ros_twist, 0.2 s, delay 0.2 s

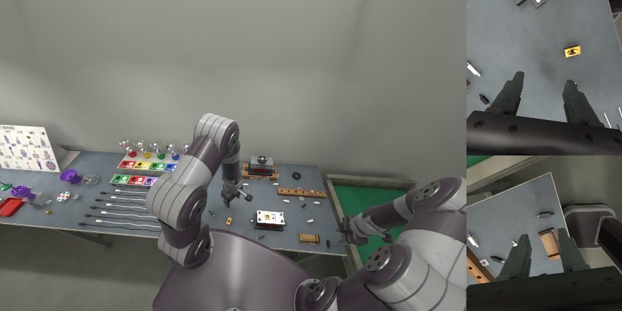R 356 -327 130, 0 0 -100, -99 -15 0, 42. L 323 171 131, 0 0 -100, -92 39 0, 60. Base. Camera 13 35 867, 60 25 -76, 39 -92 0

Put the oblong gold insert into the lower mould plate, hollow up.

right_twist: {linear: {x: -0.001, y: -0.003, z: -0.001}, angular: {x: 0.00, y: 0.00, z: 0.00}}
right_gripper: {position: 0.042}
left_twist: {linear: {x: -0.001, y: -0.003, z: 0.001}, angular: {x: 0.00, y: 0.00, z: 0.00}}
left_gripper: {position: 0.060}
cmd_vel: {linear: {x: 0.022, y: -0.160}, angular: {z: 0.54}}
